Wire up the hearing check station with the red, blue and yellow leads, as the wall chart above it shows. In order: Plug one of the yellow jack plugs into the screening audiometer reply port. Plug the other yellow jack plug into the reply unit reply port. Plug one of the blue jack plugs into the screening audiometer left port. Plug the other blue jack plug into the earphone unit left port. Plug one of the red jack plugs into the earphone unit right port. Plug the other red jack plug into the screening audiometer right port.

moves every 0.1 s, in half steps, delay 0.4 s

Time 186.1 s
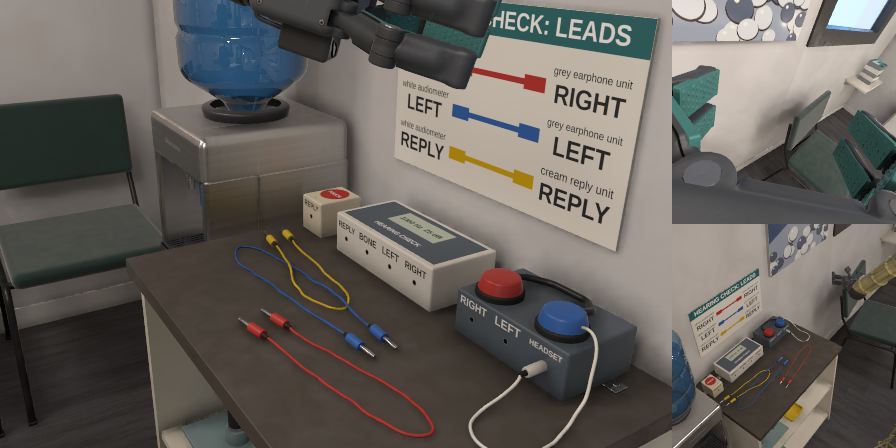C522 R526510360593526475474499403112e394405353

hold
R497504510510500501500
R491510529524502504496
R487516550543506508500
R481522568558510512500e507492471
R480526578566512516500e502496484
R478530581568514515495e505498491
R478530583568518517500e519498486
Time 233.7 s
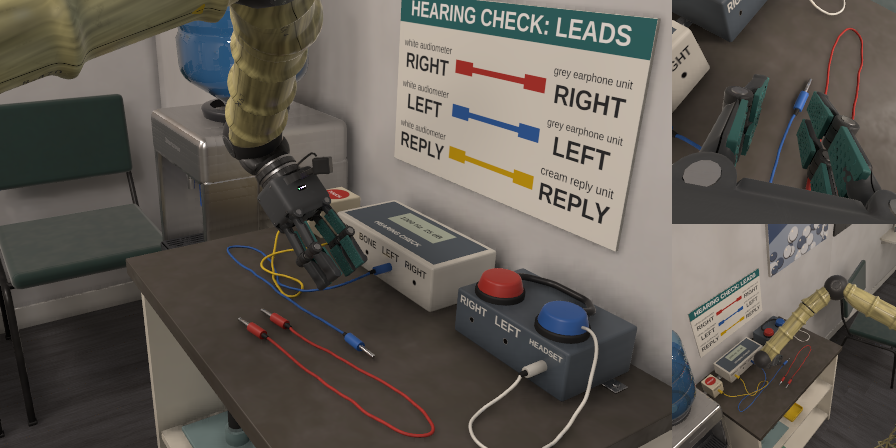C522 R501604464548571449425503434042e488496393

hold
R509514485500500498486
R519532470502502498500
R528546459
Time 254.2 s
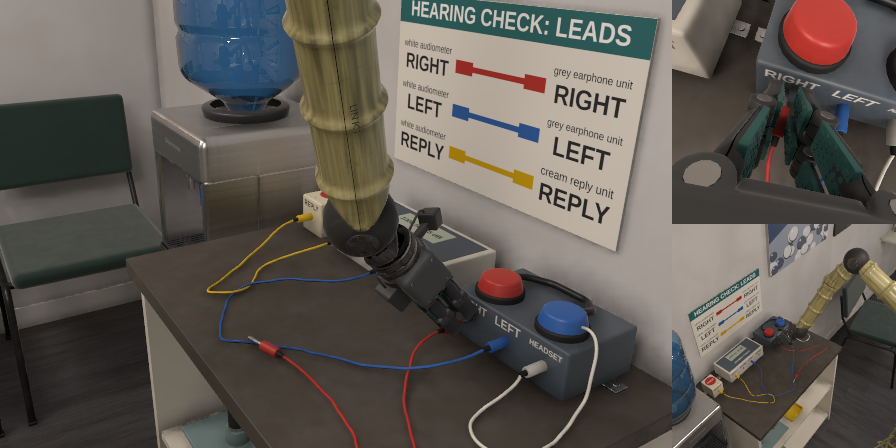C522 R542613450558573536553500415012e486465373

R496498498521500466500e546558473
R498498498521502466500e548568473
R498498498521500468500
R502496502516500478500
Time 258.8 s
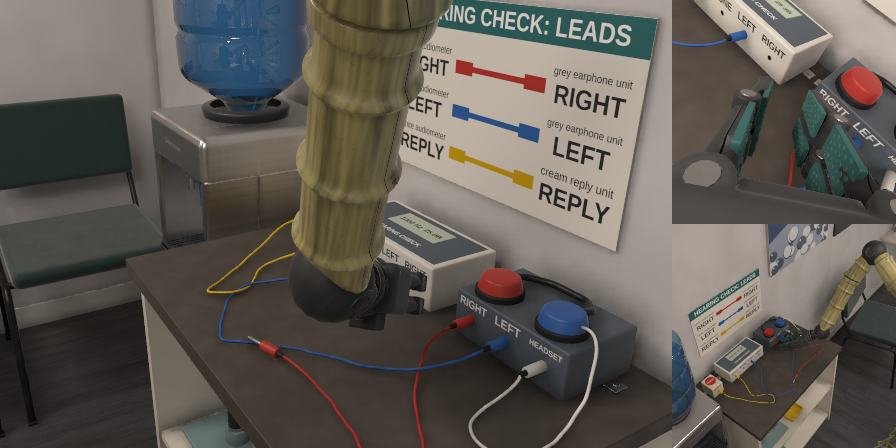C522 R520603444530551581595490471035e504470333

R471502491490466501500e532596396
R473502491492470499504e533626388
R475500488492468499500e528638395
R470500485490464501500e517614428
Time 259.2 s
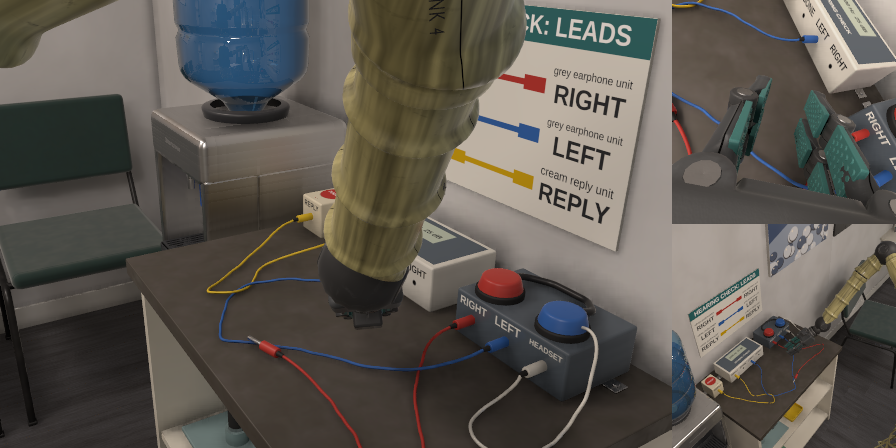C522 R510603442499560580599490508035e510481312

R464500485488462501500e509574465
R457500488488456501500e507550491
R446502487486446501500
R448504485484446502503
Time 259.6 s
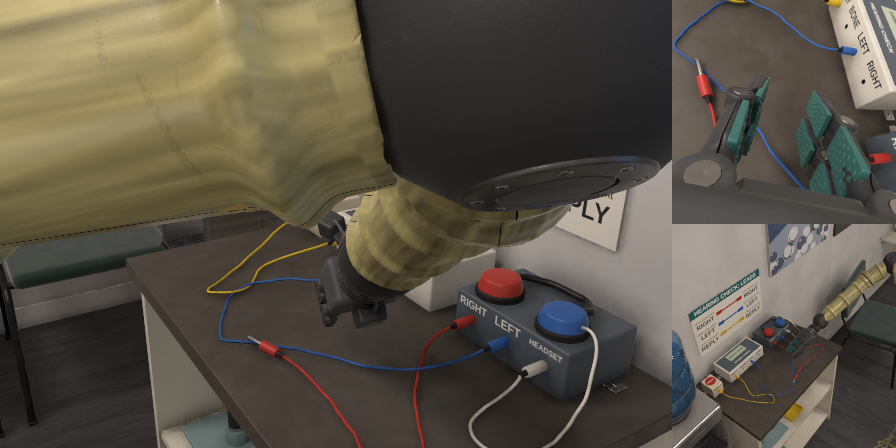C522 R504604440481566573594492532039e515504293

R459508488486454501500
R473508493490468501500
R484504498
hold
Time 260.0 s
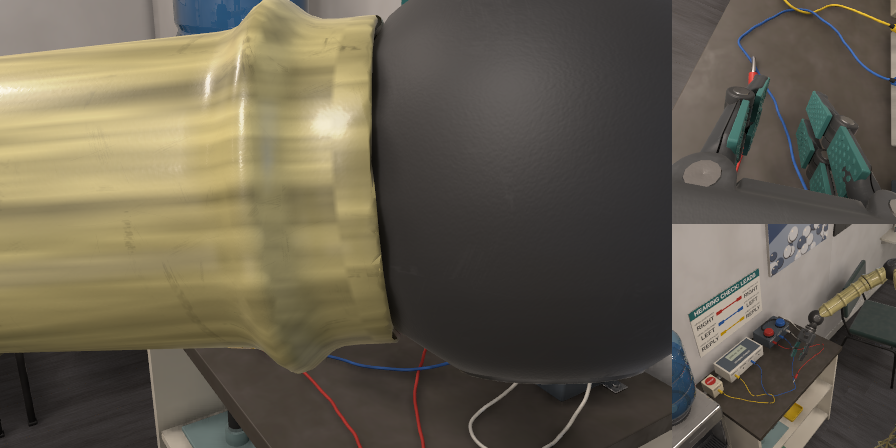C522 R494604437458572555577497564042e517511295

R498500498
hold
hold
hold
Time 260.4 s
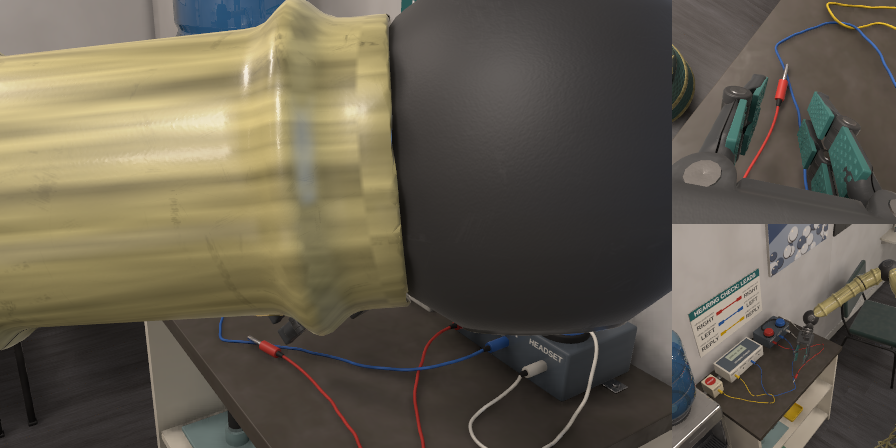C522 R490605436450574545568500574042e517511300

R485514512500498500479
R472532525e505514534
R459548536
R458554538
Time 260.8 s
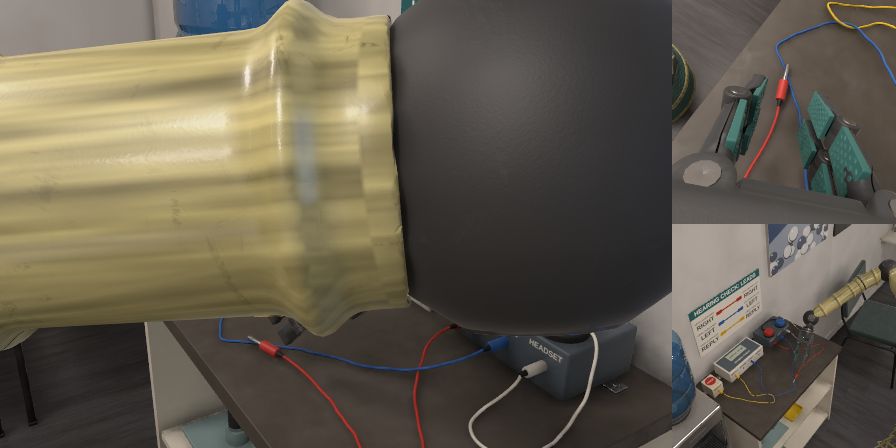C522 R490605436450574545568500574042e517511300

R463548532
R474534523
R485518512
R494504503502500500500
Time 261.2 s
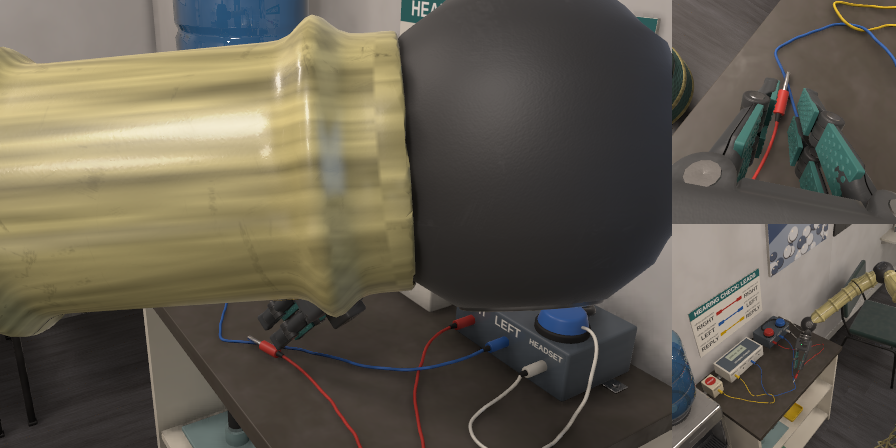C522 R483615442449574545567501575021e519514310

hold
R500500500
R500500502500500500479
hold
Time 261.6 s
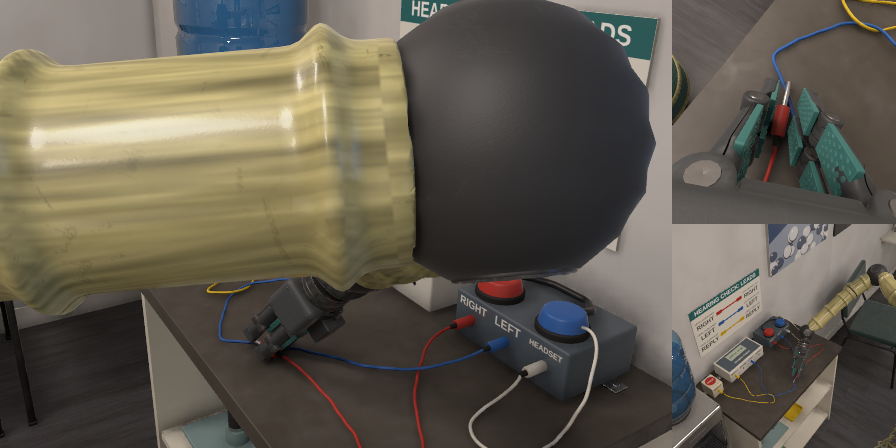C522 R479619445450574545567500574021e519515315

R498500500
hold
R500494500500502500500
R504472500500508500500
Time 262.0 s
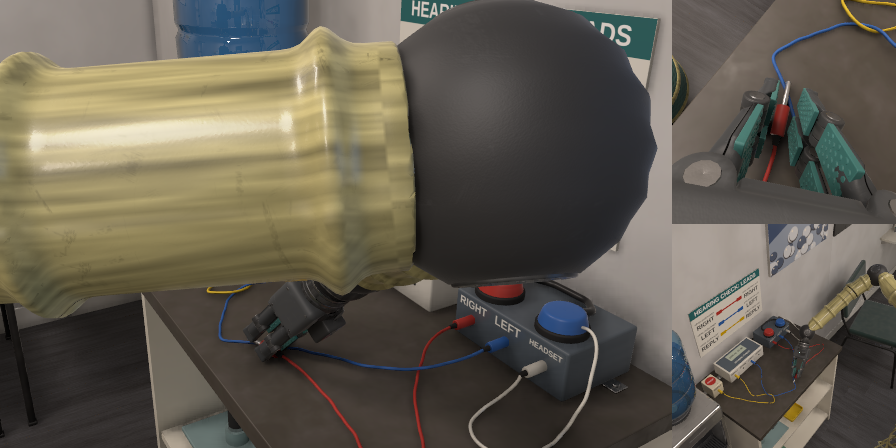C522 R479620445449573545567500575013e519515315

R510450503500518500500
R521446512500534500500e492448481
R532456523500548500500e488430499
R535470531500556500500e479404532
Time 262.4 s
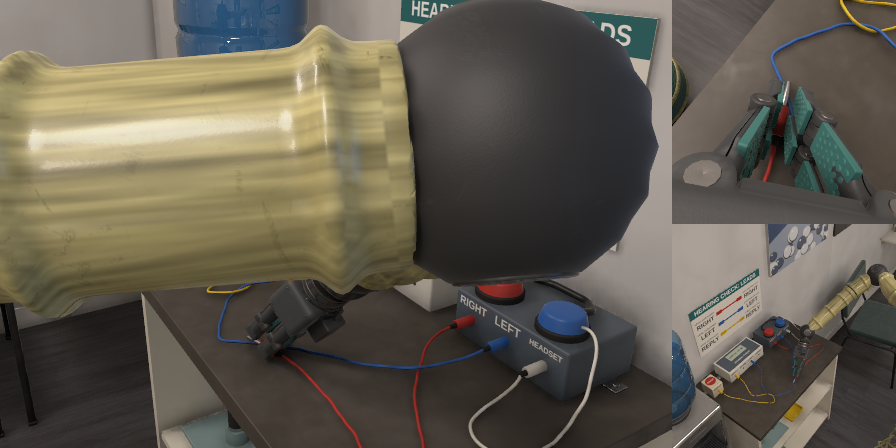C522 R480618445451573547569500573012e519513314

R536480535500558500500e467376568
R531488531500554500500e451364597
R529490527498546500500
R529494525498542500500
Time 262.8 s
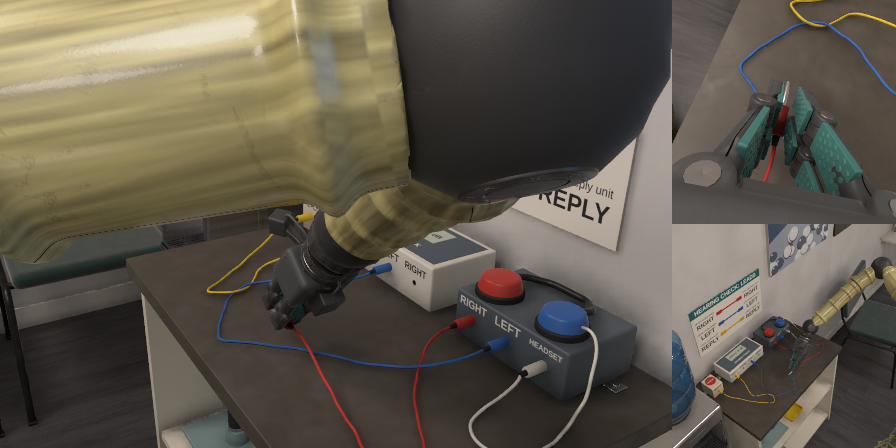C522 R486608449468573560588500547012e516499314

R531496527498546498500e422394628
R535498531500552498500e419414631
R542500534500558498500e417430631
R544502536498562498500e418450627
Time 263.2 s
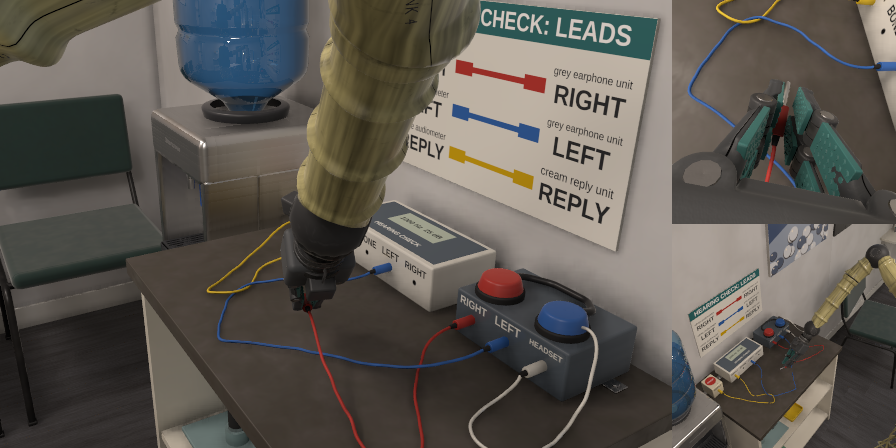C522 R493606455490573567599502514012e505474335

R544504538498564498500e418466623
R544506536498564498500e410476628
R542510536498564500500e412488621
R542514536498562500500
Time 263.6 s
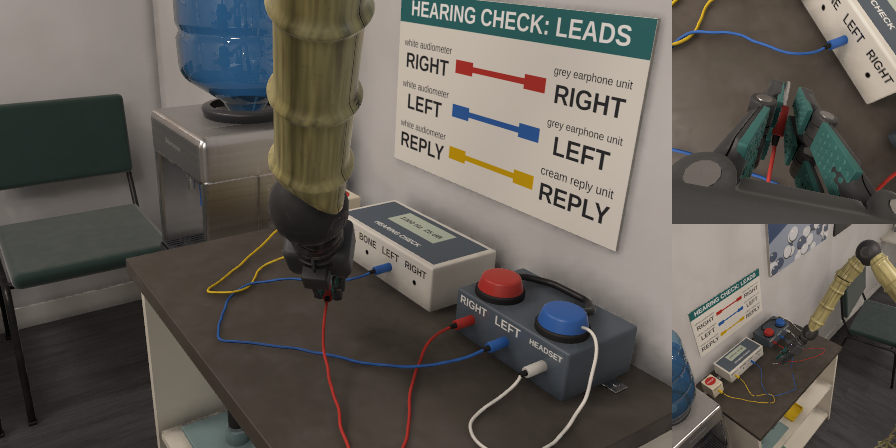C522 R502606462517573566596501474012e490460359

R542520534498558498500
R538524534498548498500e415524611
R533534531500536500500e453540577
R522528518500522500500e480534544
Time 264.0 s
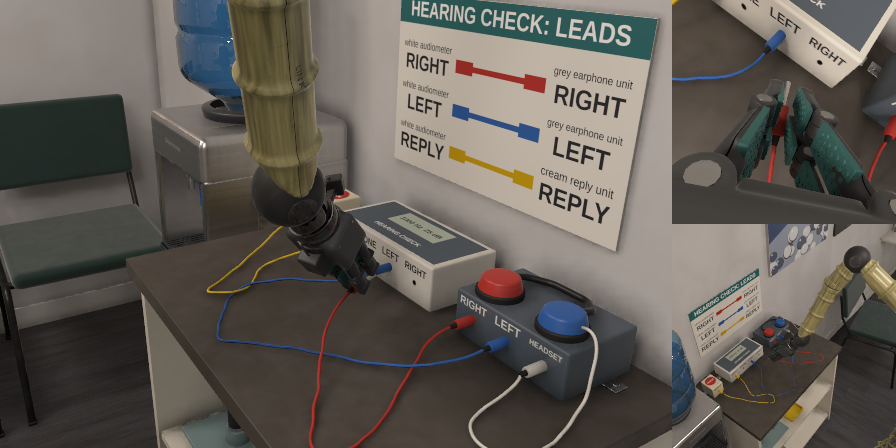C522 R513607469544574551574501433012e473458383

R509516507
hold
hold
hold
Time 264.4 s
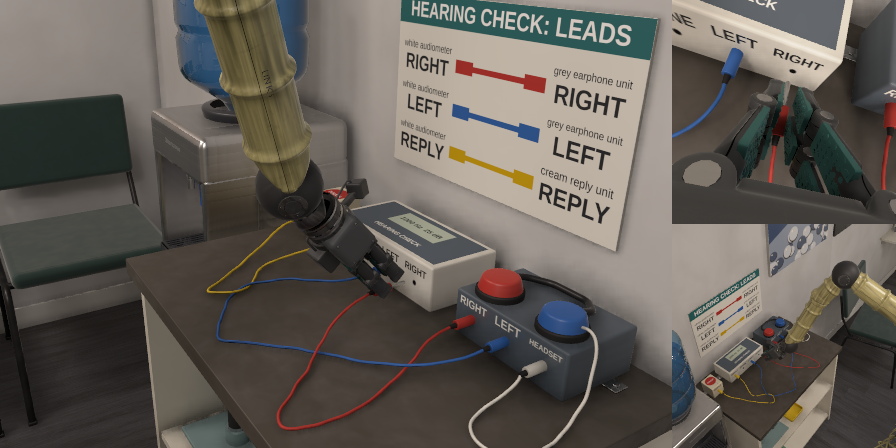C522 R520613474557574536554500416012e462463400

R498502500
R498502500
R498502500
R500502500
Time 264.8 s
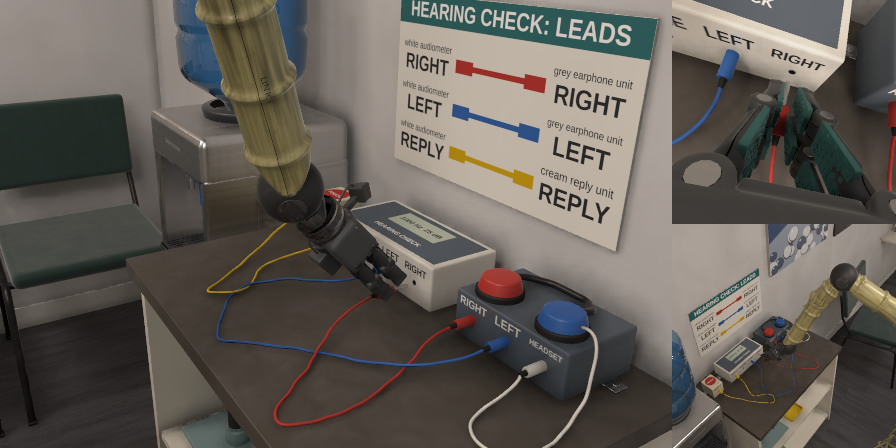C522 R520613475557574536553500415012e462464401

hold
hold
hold
R502496500
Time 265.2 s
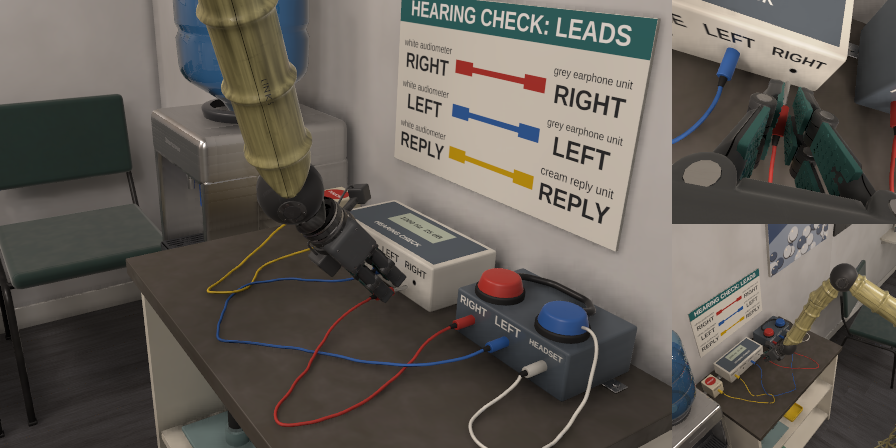C522 R520614475557574536553500415012e462464401

R506494501502500498500
R508494503
R509494505502500498500
R509496505
R507498505
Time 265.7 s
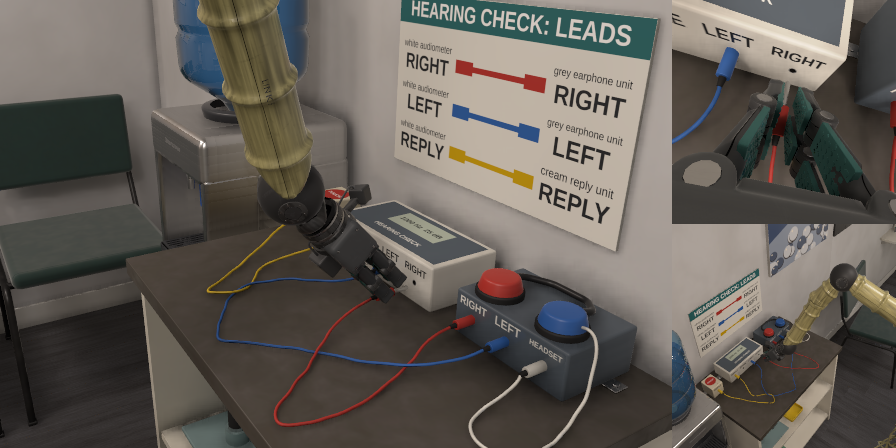C522 R521613475557574536553500415012e463464400

R509500507
R509500507
R509498505
R504498504
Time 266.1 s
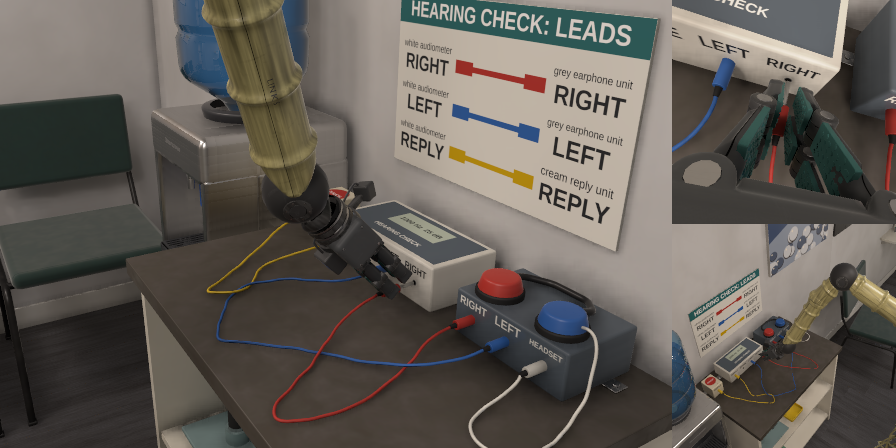C522 R523613476558572537553500415012e463465400

hold
hold
hold
hold
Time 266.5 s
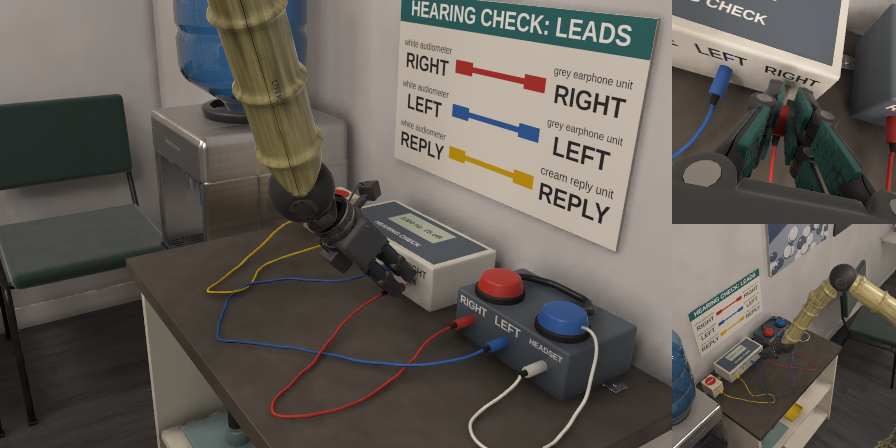C522 R524613477558572537553500415012e463466401

R500498500
R500496500
hold
R498498500
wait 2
R500498500500500498500
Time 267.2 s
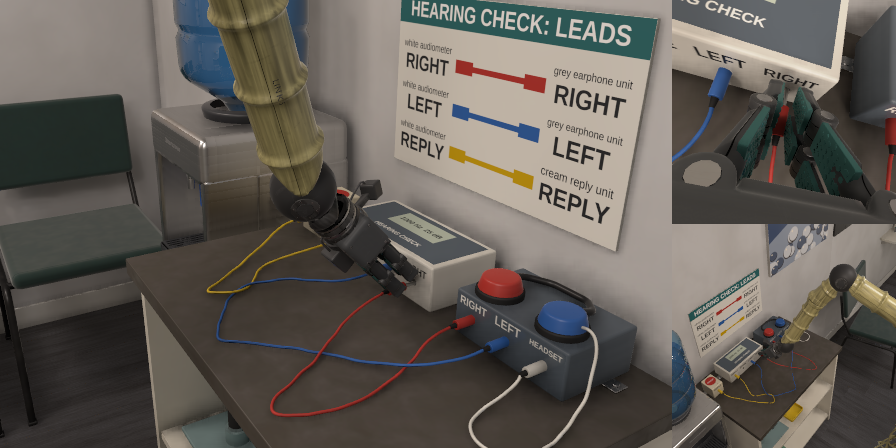C522 R525612477558573537553500415012e463465401

R502498502502500498500
R504498502507500489500
R502498500514500477500
R498500500521500468500e561542472
R498498500523500468500e577556462
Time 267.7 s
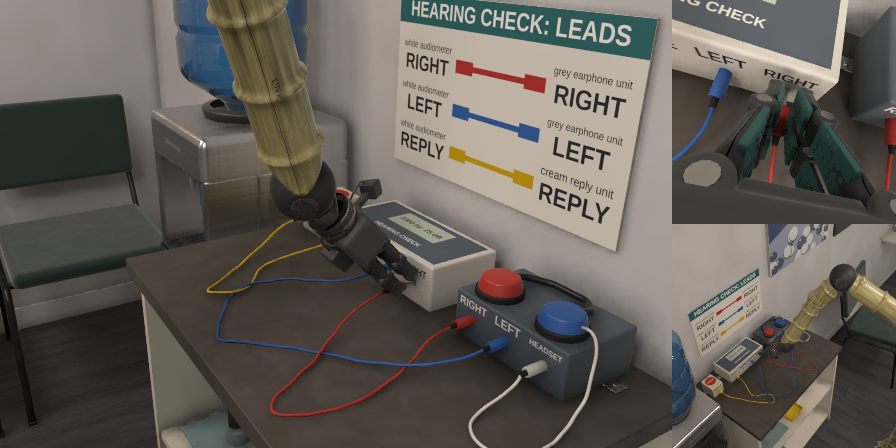C522 R524612477559572537553500415012e463466401

R498498500521500468500e579566462
R498496498523500466500e562568476
R500498500518500474500
R507498505509500487500
